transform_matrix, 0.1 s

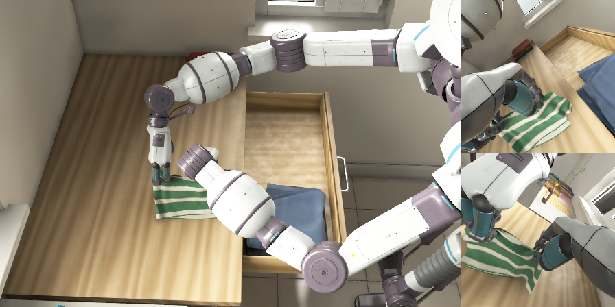R 871 -99 244, 1 3 -100, 9 100 3, 0, tips 23 52 151, 31 72 154, 5 71 153. L 730 -84 242, 0 -3 -100, 8 100 -3, 0, tips 24 -53 151, 31 -71 155, 6 -68 153. Base. Camera 682 1061 1618, -1 -67 -74, -100 1 1
right matrix: -0.996 0.086 0.006 0.871 0.086 0.996 0.027 -0.099 -0.004 0.028 -1.000 0.244; gripper: 0.000; thumb: 0.023 0.052 0.151; index: 0.031 0.072 0.154; middle: 0.005 0.071 0.153
left matrix: -0.997 0.076 0.003 0.730 0.076 0.997 -0.030 -0.084 -0.005 -0.030 -1.000 0.242; gripper: 0.000; thumb: 0.024 -0.053 0.151; index: 0.031 -0.071 0.155; middle: 0.006 -0.068 0.153
base: 0.000 0.000 0.000

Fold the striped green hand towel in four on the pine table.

right matrix: -0.996 0.086 0.005 0.871 0.087 0.996 0.027 -0.099 -0.003 0.028 -1.000 0.244; thumb: 0.026 0.076 0.140; index: 0.029 0.054 0.146; middle: 0.006 0.063 0.150
left matrix: -0.997 0.076 0.001 0.729 0.076 0.997 -0.030 -0.084 -0.004 -0.030 -1.000 0.242; thumb: 0.025 -0.077 0.140; index: 0.029 -0.051 0.146; middle: 0.006 -0.061 0.150
